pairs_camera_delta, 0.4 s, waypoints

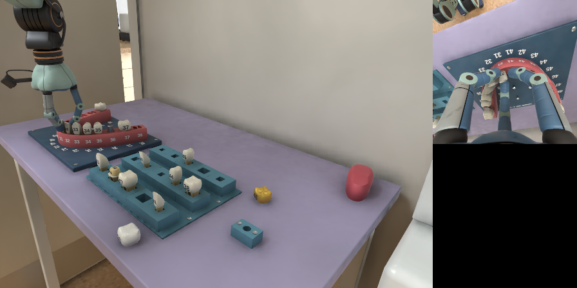R -384 -52 758, -1 91 42, 1 -42 91, 16, tips 0 -17 147, 13 7 147, -15 8 147. Base. Camera 335, 4 -92 -40

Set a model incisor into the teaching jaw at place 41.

position x=+16 y=-30 z=-30 grip=+9 thumb thumb_x=+0 thumb_y=-4 thumb_z=-1 index index_x=+4 index_y=+3 index_z=+0 middle middle_x=-4 middle_y=+2 middle_z=+0 | base forward=+0 left=+0 turn_left=+0.0
